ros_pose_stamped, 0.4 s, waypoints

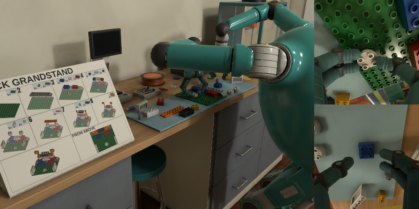R 473 -146 71, 0 0 -100, 100 0 0, 41, tips 0 -30 145, 12 28 146, -12 29 146. L 454 85 28, -6 -3 -100, -48 -88 5, 22, tips 0 22 130, 12 -16 130, -12 -18 131. Base. Camera -319 1129 494, 65 -67 -37, -72 -70 0
right_pose: {position: {x: 0.4727, y: -0.1460, z: 0.0707}, orientation: {x: -0.706, y: -0.709, z: 0.000, w: 0.001}}
right_gripper: {position: 0.0413}
right_thumb: {thumb_x: 0.0000, thumb_y: -0.0297, thumb_z: 0.1451}
right_index: {index_x: 0.0115, index_y: 0.0285, index_z: 0.1464}
right_middle: {middle_x: -0.0115, middle_y: 0.0288, middle_z: 0.1462}
left_pose: {position: {x: 0.4537, y: 0.0854, z: 0.0281}, orientation: {x: 0.968, y: -0.249, z: -0.026, w: 0.020}}
left_gripper: {position: 0.0225}
left_thumb: {thumb_x: 0.0000, thumb_y: 0.0224, thumb_z: 0.1299}
left_index: {index_x: 0.0115, index_y: -0.0164, index_z: 0.1299}
left_middle: {middle_x: -0.0115, middle_y: -0.0181, middle_z: 0.1309}
base: {forward: 0.0000, left: 0.0000, turn_left: 0.000}

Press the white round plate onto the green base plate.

right_pose: {position: {x: 0.4732, y: -0.1458, z: 0.0705}, orientation: {x: -0.706, y: -0.709, z: 0.000, w: 0.001}}
right_gripper: {position: 0.0417}
right_thumb: {thumb_x: 0.0000, thumb_y: -0.0300, thumb_z: 0.1452}
right_index: {index_x: 0.0115, index_y: 0.0286, index_z: 0.1463}
right_middle: {middle_x: -0.0115, middle_y: 0.0291, middle_z: 0.1462}
left_pose: {position: {x: 0.4545, y: 0.0834, z: 0.0195}, orientation: {x: 0.968, y: -0.243, z: -0.052, w: 0.034}}
left_gripper: {position: 0.0078}
left_thumb: {thumb_x: 0.0000, thumb_y: 0.0141, thumb_z: 0.1260}
left_index: {index_x: 0.0115, index_y: -0.0114, index_z: 0.1280}
left_middle: {middle_x: -0.0115, middle_y: -0.0115, middle_z: 0.1276}
base: {forward: 0.0002, left: 0.0000, turn_left: 0.000}
